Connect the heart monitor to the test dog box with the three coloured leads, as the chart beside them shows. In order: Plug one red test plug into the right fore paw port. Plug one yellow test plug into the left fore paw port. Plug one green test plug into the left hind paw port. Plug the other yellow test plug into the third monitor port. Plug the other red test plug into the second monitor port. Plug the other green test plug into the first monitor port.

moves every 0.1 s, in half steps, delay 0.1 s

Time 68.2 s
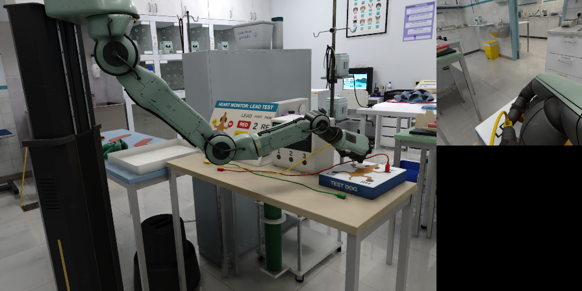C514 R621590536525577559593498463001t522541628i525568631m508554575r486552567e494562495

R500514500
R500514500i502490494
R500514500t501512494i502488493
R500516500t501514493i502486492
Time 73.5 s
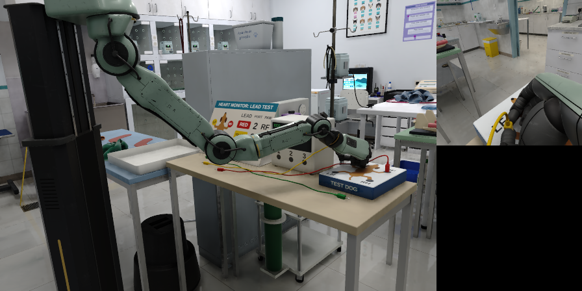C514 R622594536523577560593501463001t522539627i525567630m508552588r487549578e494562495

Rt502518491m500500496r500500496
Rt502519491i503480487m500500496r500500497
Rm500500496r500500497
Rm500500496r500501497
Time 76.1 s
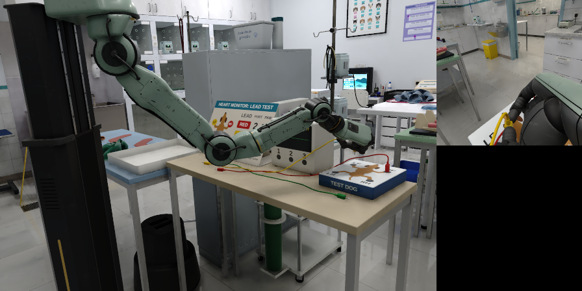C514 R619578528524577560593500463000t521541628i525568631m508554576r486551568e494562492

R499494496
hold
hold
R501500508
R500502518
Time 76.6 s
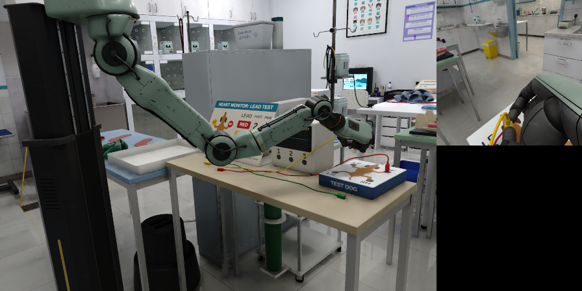C514 R619577527524577560593500463000t521541628i525568631m508554576r486551568e495562491

R502506532
R504508544
R504512546
R504518542t504518491i504479485r500501500
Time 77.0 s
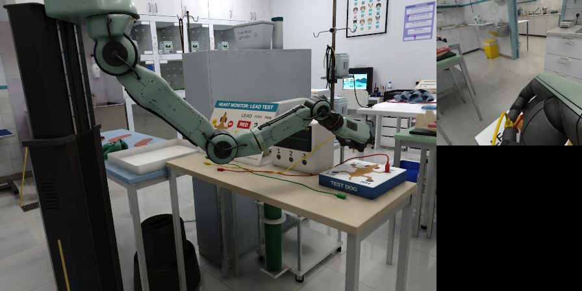C514 R620579535523577560593501463000t521541628i525568631m508554576r486551568e496561495

R504526528
R502534514
R496532499
R490524489
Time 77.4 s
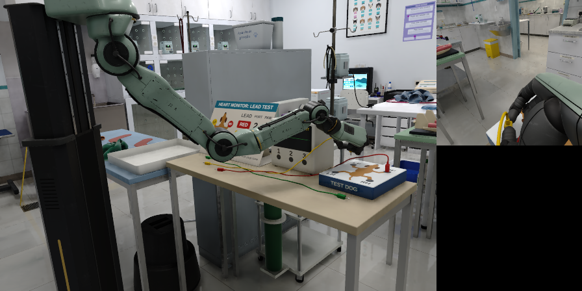C514 R621584540523577560593501463000t522541628i525567631m508554576r486552568e495561497

R487512478
R484504468
R481498466
R481500466
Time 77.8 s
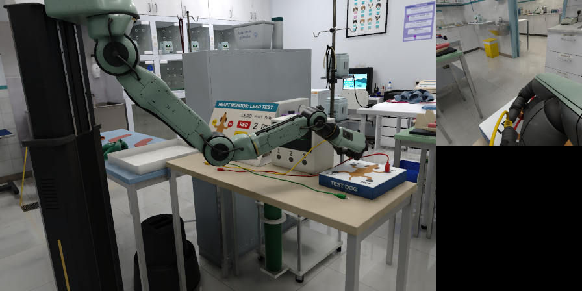C514 R617587535524577560593500463000t522541628i525567631m508554576r486552568e491565494

R486500470
R489502477
R503498496
R520498515
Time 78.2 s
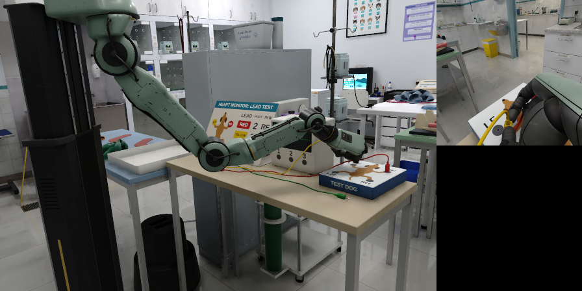C514 R615587529524577560593500463000t522541628i525567631m508554576r486552568e489567491

R528498527
R528498529
R521496523
R512498515
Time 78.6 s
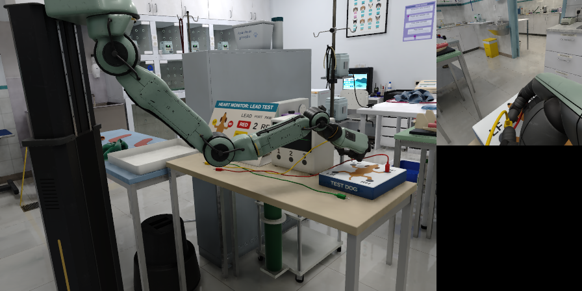C514 R620587534523577560593501463000t522541628i525567631m508554576r486552568e494563494

hold
hold
R500500500
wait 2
R500502500500500498500
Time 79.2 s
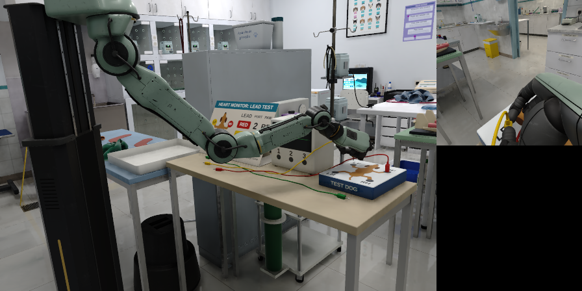C514 R622587536523577560593501463000t522541628i525567631m508554576r486552568e495561495

R500506498499500496500
R498512498
R500516500500500498500
R500518500
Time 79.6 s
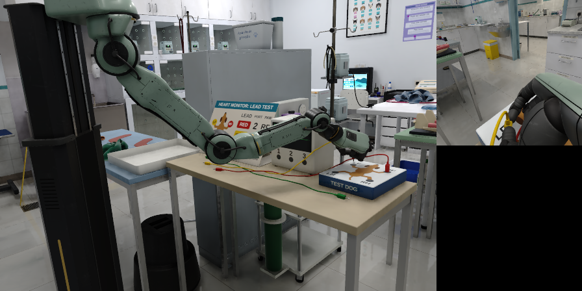C514 R621588536525576560593499463000t522541628i525567631m508554576r486552568e494562495

R500516500t503521489i504479486
R500512500
R500508500
hold
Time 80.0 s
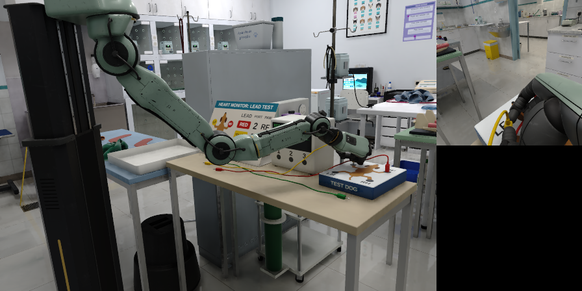C514 R622591536525576560593498463000t521541628i524567632m508554576r486552568e494563495

R500506500
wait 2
R500506500
R500508500
R500510500
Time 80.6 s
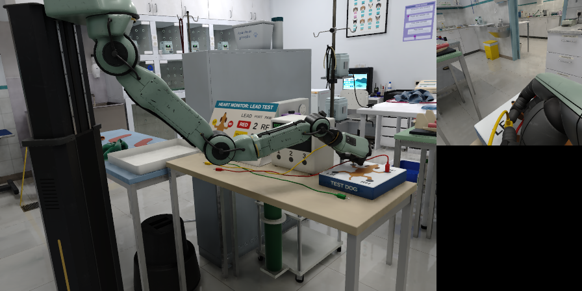C514 R621592536525576560593498463000t521541628i524568632m508554576r486552568e494563495

R500514500
R500516500
R500514500
R500518500
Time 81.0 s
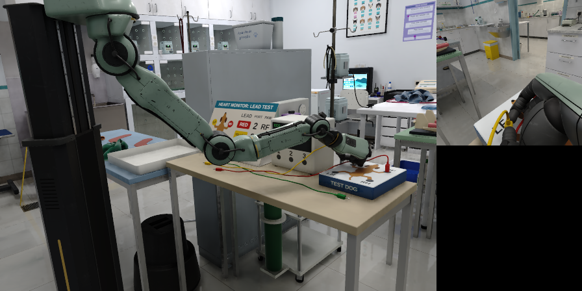C514 R621593536526576560593498463000t521541628i524568632m508554576r486552568e494563495

R500522500
R500524502
R500526502
R500528502
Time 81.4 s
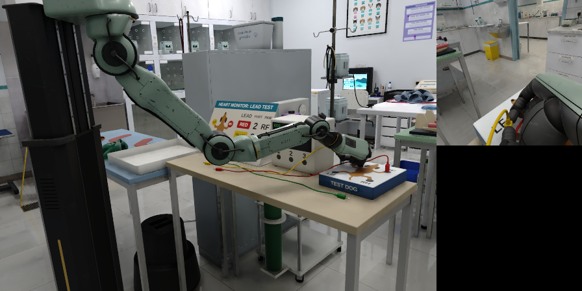C514 R622593536526576560593498463001t522541628i524568632m508554576r486552568e494563495

R500530502
R500524502
R500526502
hold
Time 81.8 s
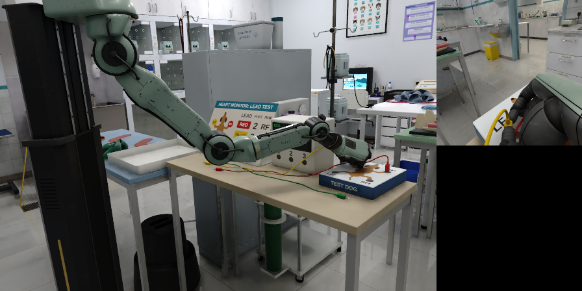C514 R622594536526576560593497463001t522541628i524568632m508554576r486552568e494563495

hold
R500518502t502519491i504481488
R500512502t501510496i502492494m500499505r500498505
R500506502t500499500i500505498m500500507r500497508
R500502502t500495501i499509499m500498510r500498507
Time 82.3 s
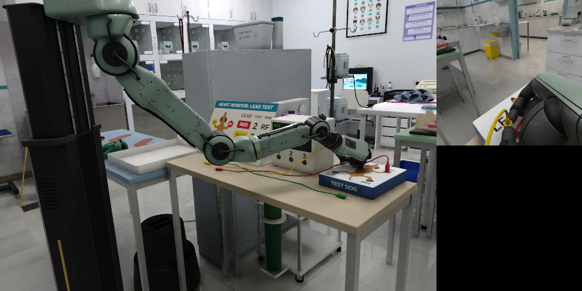C514 R621595536525576559593498463000t522541628i525568631m508553579r487550570e494563495

Rt500494502i498510500m500499509r500499507
R502498498t500494501m500500506r500499505
R498490488t500498500i500502500
R495482476m500501501
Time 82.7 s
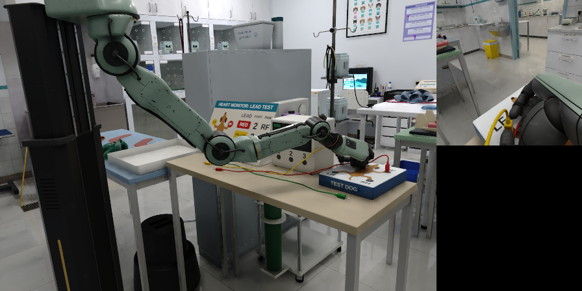C514 R622595535525576559593498463011t522535629i523578631m508552589r487548579e494563495

R489476463t500501500i500499500
R488472453
R490474457
R494480471
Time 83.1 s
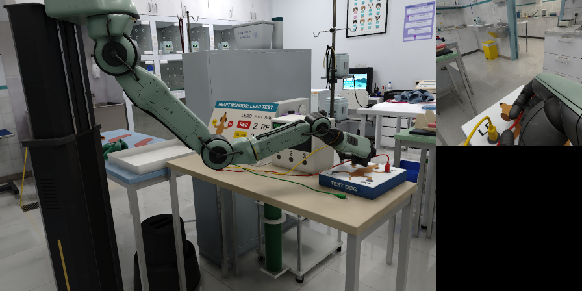C514 R619589527526576559593498463010t522536629i523577631m508553589r487548580e492565491

R496492486
R499498496
hold
hold
R497500496496498499500t500499500
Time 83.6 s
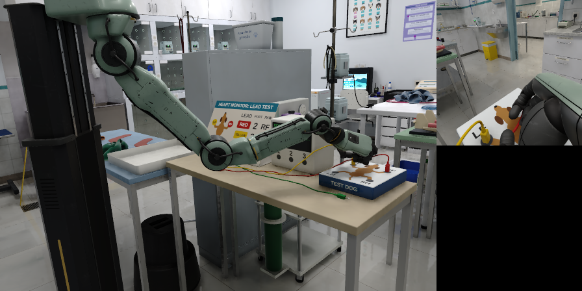C514 R619587524525576560593498463010t522536629i523577631m508553589r487548580e491565489

R493498491490494497500t500498500i500502500
R486498484483486496500
R479498477477482493500
R476496473473480492500t500497500i499503500
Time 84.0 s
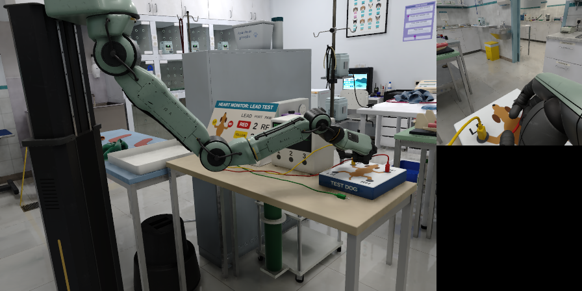C514 R617587522524580555595494468012t522534629i523579631m508553589r487548580e491566489

R476496473471478492500t500498500i500501500
R476496473471476492500t500495500i499504500
R476498473471476494500t500498500i500501500
R476496473473478494500t500496500i499504500
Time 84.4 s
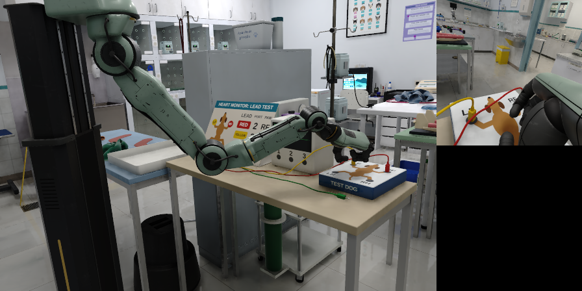C514 R612587515522589540598482487016t522532629i523581631m508553589r487548580e488568487

R474496473473478492500t500499500i500501500
R474498473471478492500t500496500i500505500
R474498473471478494500t500499500i500501500
R474498473471476494500t500496500i500504500
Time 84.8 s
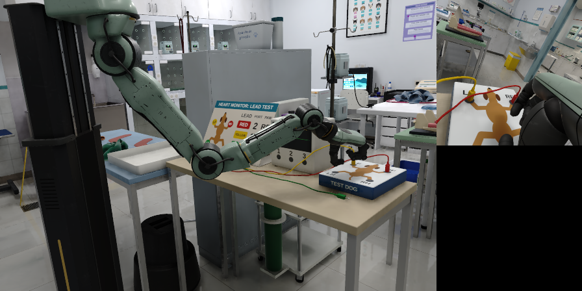C514 R606586508522595523597475508021t522528629i523584631m508553589r487548580e484571485

R474498473471476492500t500498500i500501500
R474498473471478492500t499495501i499504500
R474498473471478494500t500499500i499501499
R474500473471478494500t499496503i499504503
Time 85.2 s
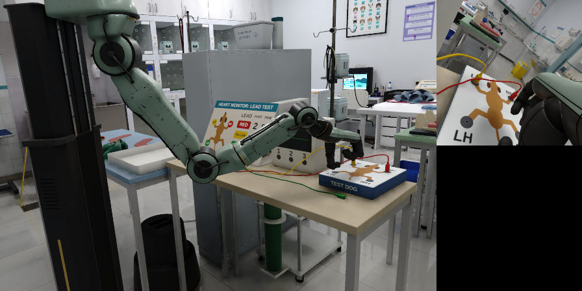C514 R600586502526596505591474531026t522525629i522588631m508553589r487548580e481573484

R474500473471478492500t500499500i500501500
R474500473471478492500t499496505i499504505
R472500473473478494500t499498503i499502503
R472500473473478494500t497495508i498505508
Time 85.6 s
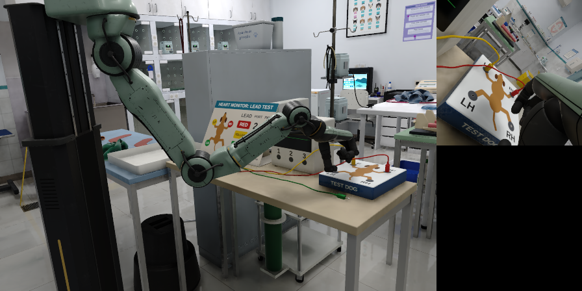C514 R595585495533594488583478551031t521522631i522591632m508553589r487548580e477576482

R474502471471478492500t498497505i500501501
R474502471471478492500t499496506i499503505
R472502473471478494500t499499503i500500501
R474508475471478494500t499497505i499503507
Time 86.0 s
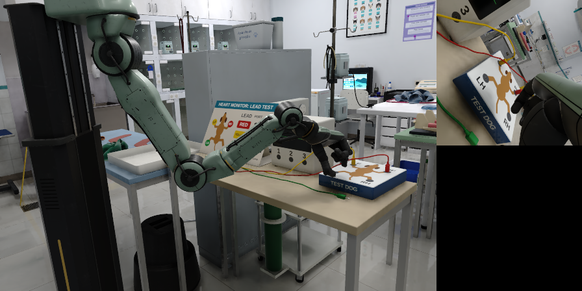C514 R589585488542587475571486569038t519517639i520595638m508553589r487548580e471579481

R479514477471478492500t501499504i500501502
R483524478471480492500t501497504i500504506
R486532484475482493500t501500501i500501501
R493534493481486496500t501498503i500504506
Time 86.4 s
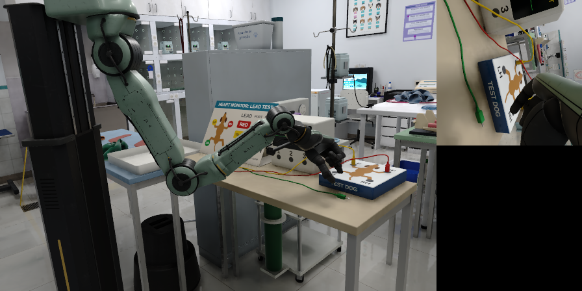C514 R585588482552577464558499581042t519514644i520598644m508553589r487548580e465581480

R500532498488490498500t501495504i500506504
R502520500t500494504
Rt502495502
hold
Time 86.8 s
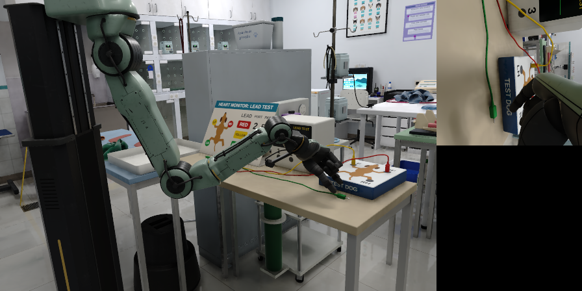C514 R584594481557572460552506585051t520509648i519605650m508553589r487548580e461583481

Rt500499500
Rt498500500
R502506502
R506516503500502500500
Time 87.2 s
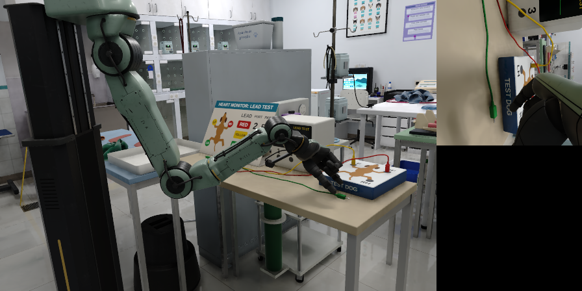C514 R584594481557572460552506585053t520507649i519605650m508553589r487548580e461583481

R510528503
R510534503500502500500
R506532501
R500528498
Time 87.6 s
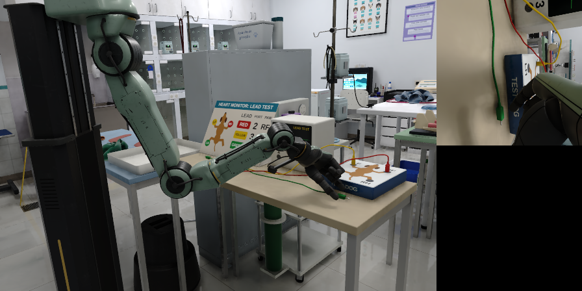C514 R586600482556572460553507585053t519507649i519605650m508553589r487548580e461583481

R491518493
R487510490
R482502486
R480500483
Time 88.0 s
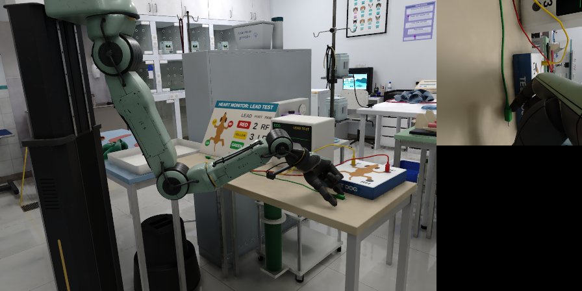C514 R584604480556572460553506585053t519507649i519605650m508553589r487548580e458584481

R480498483
R482494484t500502500i500497500
R487486490500502500500t500503500i500496500
R493480495t500509500i500490500m500500498r500501498
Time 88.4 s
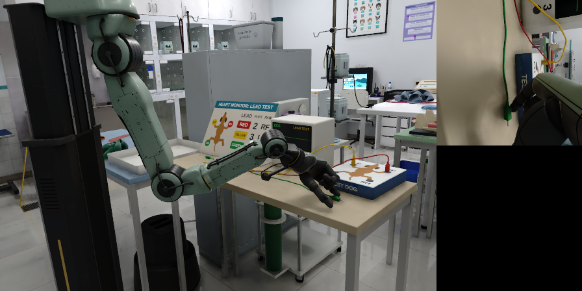C514 R580603477556572460553506585052t519508649i519604650m508553589r487548580e455585480

R500478500500502500500t500502500i500497499m500500501r500501500
R504480503500504498500t500502497i500498495m500500501
R505488505501506496500t500504495i500499497m500500501r500500501
R505496507501508494500t501510499i501492500m500500497r500500498
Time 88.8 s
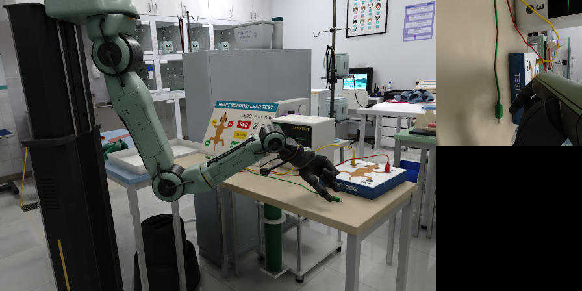C514 R580598477556572458555505583044t520512647i520598647m508553590r487549579e455585480

R505498507501508494500t500498501i500500498m500500499r500499500
R505498507503508494500t500498497i500498492m500500501
R505498507503508494500t500498493i500501492m500500502r500500502
R505500507501508494500t500503490i501498492
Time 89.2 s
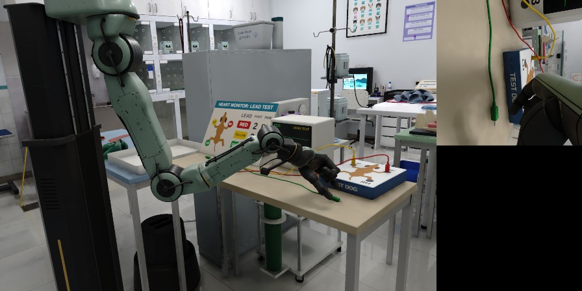C514 R581598478557570456560501580039t520515645i520594642m508553589r487548579e454585481

R505498507501510494500t501504490i502497492
R505498507503510494500t501505491i501496492
R505498507503508494500t501505492i501496495
R505500507501508494500t501505495i501496498
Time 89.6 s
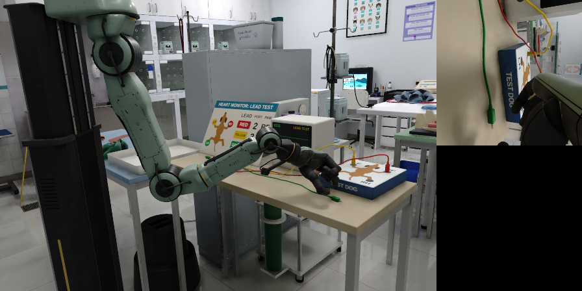C514 R582597480556568453566497575032t521521633i522590631m508553590r487549580e452586482

R505500507501508494500t501504497i501496499
R505498507501508494500i501495500
R505498507503508494500t500502500i500495500
R505498507503508494500t500503500i500495500
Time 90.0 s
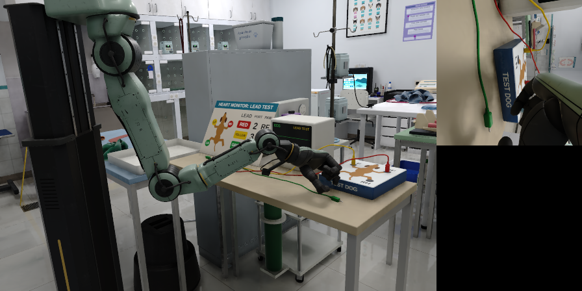C514 R584597481556566451570493571024t522525629i523585630m508553590r487549580e451586483

R505498507501508494500t500505500i500496500
R505498507501508494500i500495500
R505498507501508494500t500504500i500496500
R505500505501508496500t500503500i500496500
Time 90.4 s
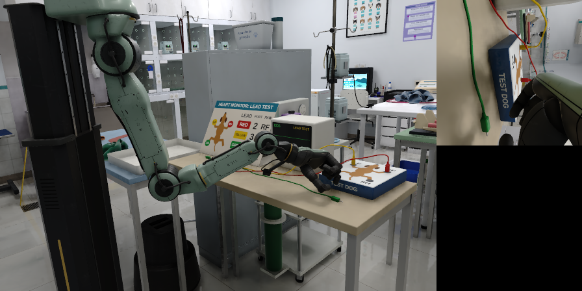C514 R585597483556564448574488566017t522530629i523579631m508553590r487549580e450586484

R505500505501506496500t500503500i500498500
Rt500503500
Rt500504500
Rt500502499i500497499m500500499r500500499
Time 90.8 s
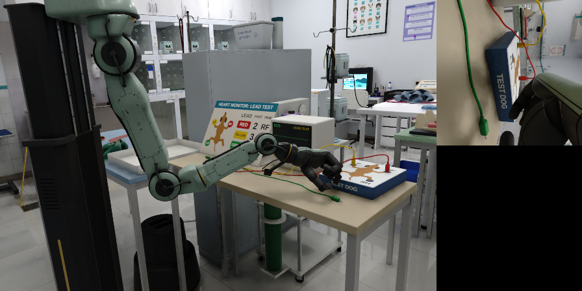C514 R585597483556564447576486563012t522534629i523577631m508553590r487549580e450586485

Rt500505498i501493498m500499496r500500496
Rt500501500i500501500m499500500r500499500
R500500500500502500500i500502501m500500501r500500501
R500504500500506500500
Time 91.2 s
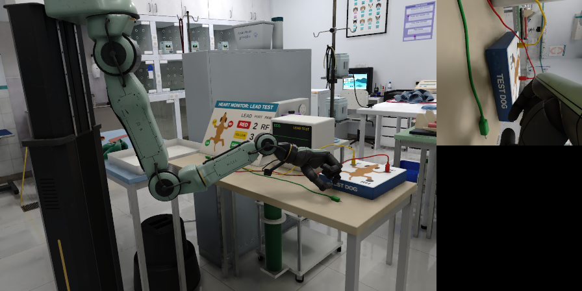C514 R585597483556564447576486563007t522537628i524574630m508552588r487548578e450586485

R502510500500510500500
R504520499500516500500
R504528499500520500500
R502532500500518500500
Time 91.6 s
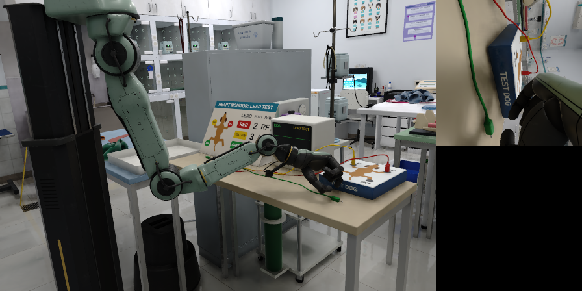C514 R586600483550564442582486555008t522537629i524576631m508552589r487549580e451586486

R502530500500512500500
R500526500500506500500
R500522500t500502500i500498500
R498514500t500505500i500495500
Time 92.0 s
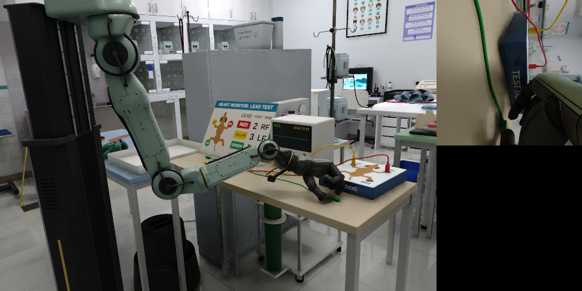C514 R586606483545564438586486548008t522537629i524576631m508552589r487549580e452586487

R500506500i500495500
R500504500i501495500
Rt500502500i501495500
Rt500497500i500499499
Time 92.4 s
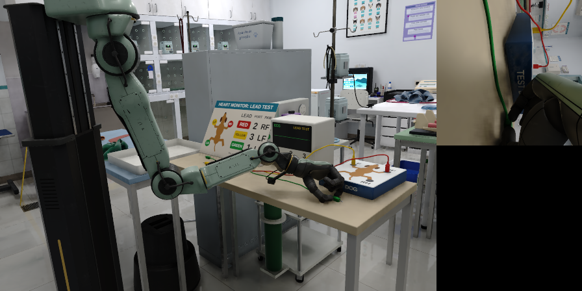C514 R586608483545564438586486549001t522541629i524571631m508552589r487549580e451586487

Rt501505497i501493496m500500499r500500498
Rt502513493i502487492m500500496r500500496
Rt503515492i503486492
Rt502511495i502489495m500500496r500500496
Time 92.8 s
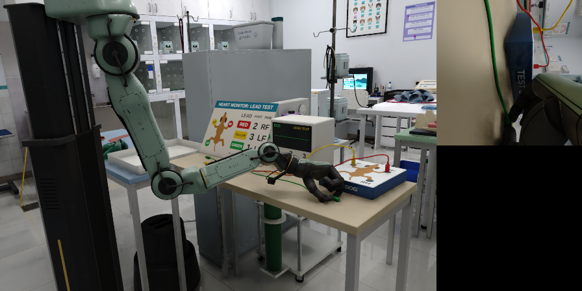C514 R586608483545564438586486549000t522541628i524569630m508552587r487549577e451586487

R500500500t502509497i502491496m500500496r500500497
Rt501511496i501490495m500500496r500500497
Rt501509497i501492496m500500496r500501497
R500500500m500500496r500501497
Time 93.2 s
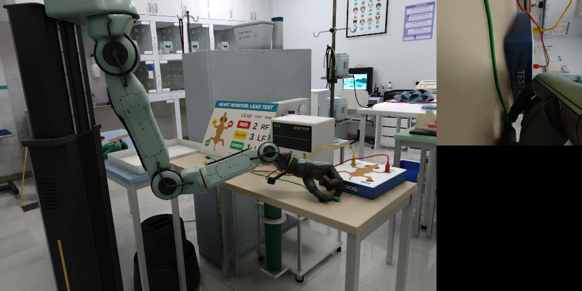C514 R586608483545564438586486549000t522542628i525569630m508552582r487549573e451586487

R500492500t502508496m500500496r500501497
R500480500504500499500m500500497r500501497
R502466500508502503500m500501497r500501497
R502456502513502506500
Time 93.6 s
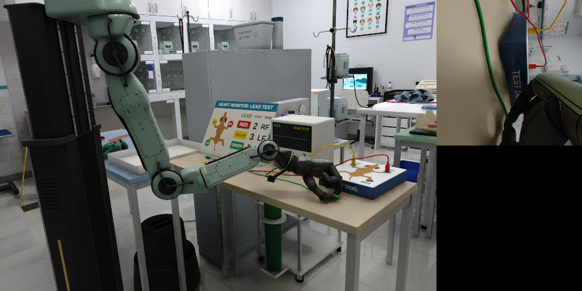C514 R586605483545565439586485548000t522542628i524569631m508553577r487550569e451586487

R505454505519502508500t502510496i502490495m500501499r500501499
R507460509524504511500
R508466511526504513500t502509496i502491495r500501499
R508468515530504514500
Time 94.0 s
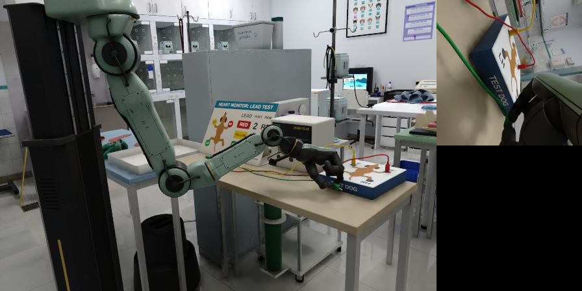C514 R587596485539577449588484544000t522542628i525568631m508554576r486551568e457584487

R508472515532504514500t501509496
R510474515532504514500t501511495i501489494
R510476515534504516500t501510496i501490495m500501499
R508478515534504516500t502511495i502489494
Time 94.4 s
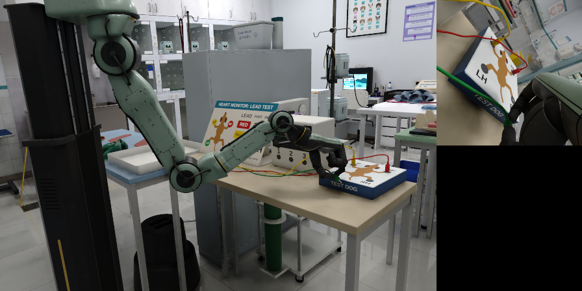C514 R588591489529590468591484537000t522542628i524569631m508554576r486552567e467581486

R510478515532502514500t502513494i503487493
R510478515532502514500t502512494i502488493
R512482515534504516500t502513494
R514486514534504516500t501509496i501491495
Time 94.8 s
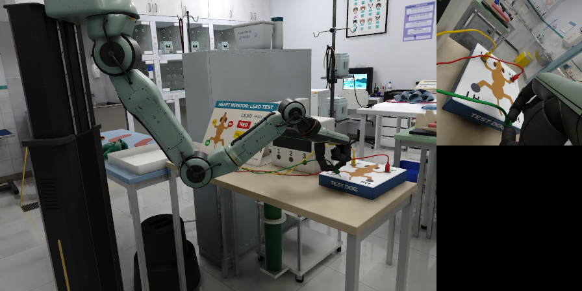C514 R590587494518598492594485531001t522542628i524568631m508555575r486552567e476576484

R518486516532504514500
R520488515532504514500
R520492515534504516500
R520494515534504514500t502511495i502489494
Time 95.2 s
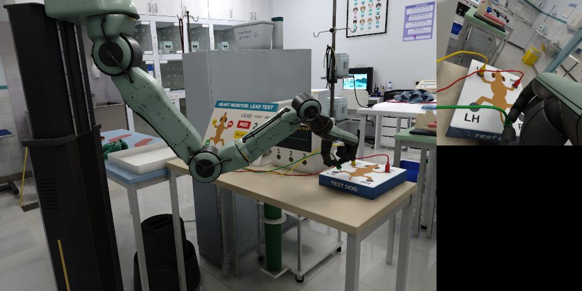C514 R593584498507598516596489525001t522542628i524568631m508555575r486552567e484571480

R522494515534504514500t502513494i502488493
R520494515534504514500t502512494
R520494515532504514500t502513494
R520496517532504514500t503515492i503486491
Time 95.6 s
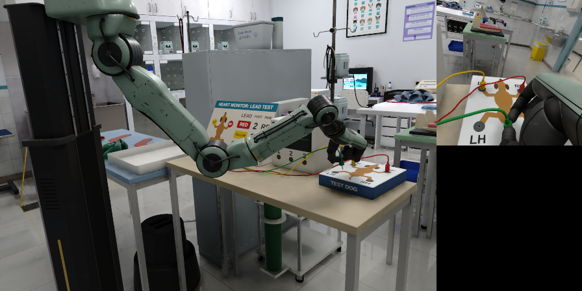C514 R597583503497591541598494520001t522542628i524568631m508555575r486552567e490566477

R519500518532504512500t502513494i502488493
R514502516530504510500t502515492i503486491
R506506513521504509500t503517491i504484490
R500508512513502506500t503516491
